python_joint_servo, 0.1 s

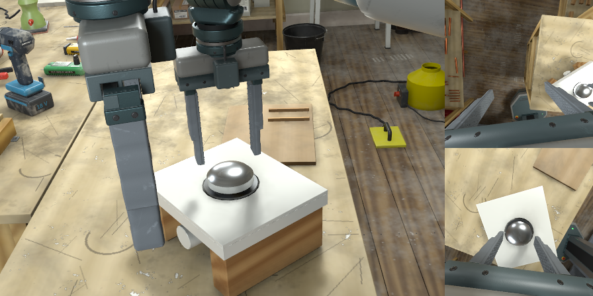R joints -52 144 40 108 -66 60 140, 583 -258 174, 0 0 -100, -100 -3 0, 77. L joints 112 11 -98 62 -70 96 -129, 710 52 330, 0 0 -100, 0 -100 0, 128. Torso joints 736. Base. Camera 695 496 613, -12 -86 -50, -98 18 -8
right.servo_j([-0.906, 2.517, 0.706, 1.887, -1.151, 1.043, 2.451])
right.gripper.move(0.077)
left.servo_j([1.948, 0.196, -1.718, 1.088, -1.214, 1.680, -2.256])
left.gripper.move(0.128)
torso.move(0.736)
base.move(0.000, 0.000, 0.000)

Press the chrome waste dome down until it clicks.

right.servo_j([-0.813, 2.486, 0.737, 1.934, -1.098, 1.122, 2.456])
right.gripper.move(0.100)
left.servo_j([1.948, 0.197, -1.718, 1.092, -1.214, 1.679, -2.254])
